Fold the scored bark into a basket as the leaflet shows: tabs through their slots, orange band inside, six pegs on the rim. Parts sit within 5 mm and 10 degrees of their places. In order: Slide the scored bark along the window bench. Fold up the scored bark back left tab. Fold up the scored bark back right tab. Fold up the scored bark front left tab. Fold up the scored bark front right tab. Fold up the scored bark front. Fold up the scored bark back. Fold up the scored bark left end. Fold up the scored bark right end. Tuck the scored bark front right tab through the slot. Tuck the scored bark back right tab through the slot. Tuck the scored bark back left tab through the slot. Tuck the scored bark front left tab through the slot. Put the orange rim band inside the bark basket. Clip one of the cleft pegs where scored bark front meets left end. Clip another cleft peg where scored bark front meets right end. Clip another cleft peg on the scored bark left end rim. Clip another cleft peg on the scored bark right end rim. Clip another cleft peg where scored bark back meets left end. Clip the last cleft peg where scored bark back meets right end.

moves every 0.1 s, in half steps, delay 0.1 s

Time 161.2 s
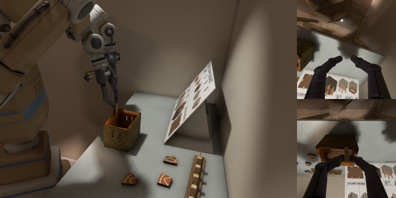C524 R470588430533594490528500596007t500489645i500512645e450497389 L463583480514599506486496599020t500519646i500482646e409503507

hold
R499502498
R499506498
R497512499
R497514499
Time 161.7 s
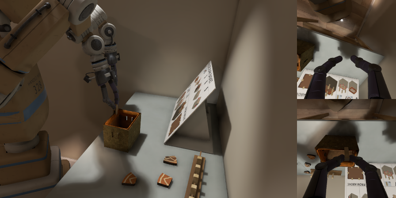C524 R470589430533594490528500596007t500489645i500512645e451498389 L463583480514599506486496599020t500519646i500482646e409503507

R497512499
R499506498t500507497i500489496
R499498498t500502499i500496499
R497492499t500499500i500501500
R497484499t500497500i500503500
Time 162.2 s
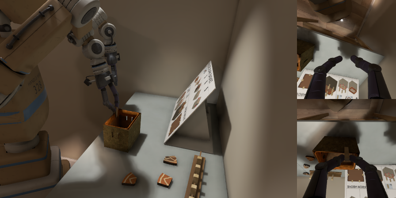C524 R470592430533594490528500596008t500489645i500513646e452499390 L463583480514599506486496599020t500519646i500482646e409503507

R499476498t500496500i500504500
R505470494
R518470488t500497500
R543478471500502500500t500497500
R568490454i500501500e521502456
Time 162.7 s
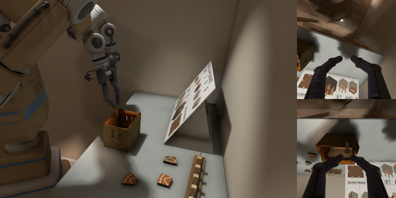C524 R473585428533594491528500596017t500483646i500517646e452496384 L463583480514599506486496599020t500519646i500482646e409503507

R593500438500502500500e530508445
R608506431500502500500e536518443
R610510427i500501501e535524449
R612510426499502498500e533528456
R608516428e539542461
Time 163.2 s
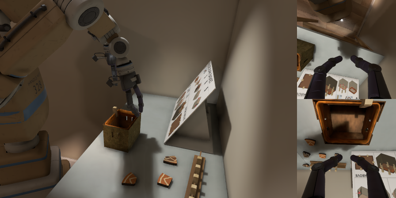C524 R500587410532594490530500595020t500481646i500518647e460500369 L463583480514599506486496599020t500519646i500482646e409503507

R609524430501502497500e542554466
R609530430501504497500e542562476
R610532427e543570485
R602532433498502497500e536568499
R595532437498502497500e532570515
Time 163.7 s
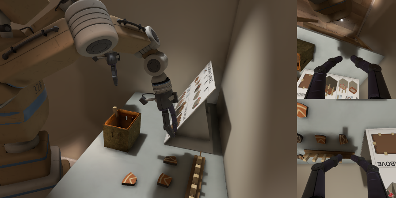C524 R528594392531594490532500595021t500481646i500519647e469513363 L464583479514599506486496599020t500519646i500482646e409503507

R575524453e524560525
R549514469e516546528
R524506486
R507502495
hold
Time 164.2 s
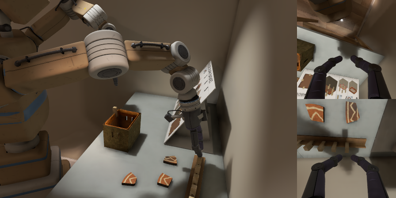C524 R546600380531594489533500594021t500481646i500519647e474526366 L464583479514599506486496599020t500519646i500482646e409503507

R497496502
hold
R496498501500502500500
hold
R496496501
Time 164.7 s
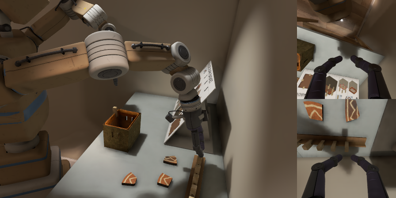C524 R546601380532594488534500594021t500481646i500519647e474526367 L463583479514599506486496599020t500519646i500482646e409503507

hold
R496498501
R494504502
R494512502
R495522503e507526503
R495528503501502497500
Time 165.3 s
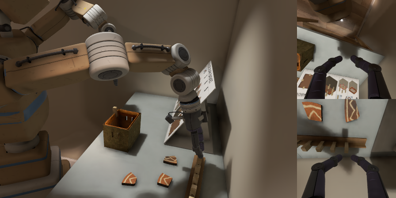C524 R546602381532594488534500594021t500481646i500519647e475527367 L463583479514599506486496599020t500519646i500482646e409503507

R494526502
R494516502500500500500t500504501i500494500
R493506500
R494498499t500504500i500494499
R496492498t500506500i500494500
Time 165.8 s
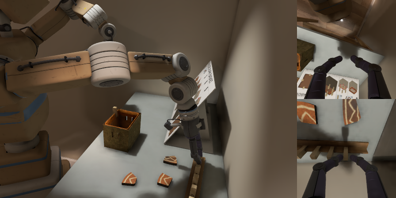C524 R546608381532594488535500594013t500485646i500514647e476531365 L463583479514599506486496599020t500519646i500482646e409502507

R494490499t500506500i500494500
R494480499t500502499i500497499
R494470499t500505497i500490495
R489460502t500509495i500485492
R480452506t500511495i500484492
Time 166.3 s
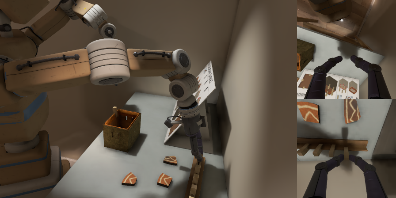C524 R546605381532594488534500594008t500487646i500512647e475529365 L463583479514599506486496599020t500519646i500482646e409502507

R460446516t500512495i500484493
R436438527500498500500t500511495
R411434540e473436478
R392430545500498500500e459416489
R386432547499498503500e451416502
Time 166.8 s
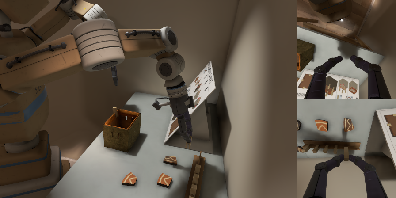C524 R530588388534594489533499594007t500488646i500511646e468511358 L463583479514599506486496599020t500519646i500482646e409503507

R386438547499498503500e449426511
R385452548499498503500e450436515
R381470550e458450519
R375494552499498503500e462458529
R375514552e472472536
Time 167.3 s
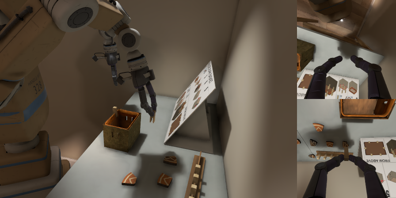C524 R500576401534593489531499595007t500488646i500511646e455494361 L463583479514599506486496599020t500519646i500482646e409503507

R374524553501498504500e482484544
R380528551501496504500e486492553
R400524542
R421518533
R449512521
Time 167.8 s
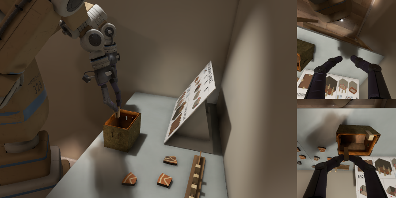C524 R470582413534593490529500596007t500488646i500511646e450491374 L463583480514599506486496599020t500519646i500482646e409503507

R475506510
hold
R496498501
hold
hold
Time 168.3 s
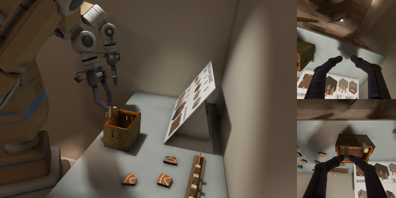C524 R466584415533594490529500596007t500488646i500511646e449491376 L463583480514599506486496599020t500519646i500482646e409503507

R496500501502498499500
R496504501
R496510501502500499500
R494514499503500501500
R496514501
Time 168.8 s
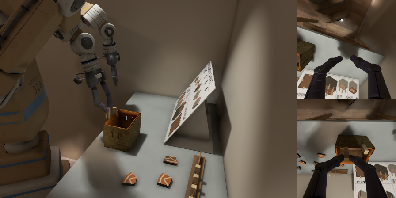C524 R465586416534594491528499596007t500488646i500511646e450492376 L463583480514599506486496599020t500519646i500482646e409503507

R497512499502500499500
R497506499
hold
hold
R497502499
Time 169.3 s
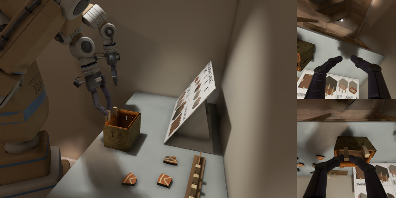C524 R465588416534594492528498596007t500488646i500511646e451493377 L463583480514599506486496599020t500519646i500482646e409503507

R497506499
R498510501
R498514501
R497512499
R497506499t500508497i500488495
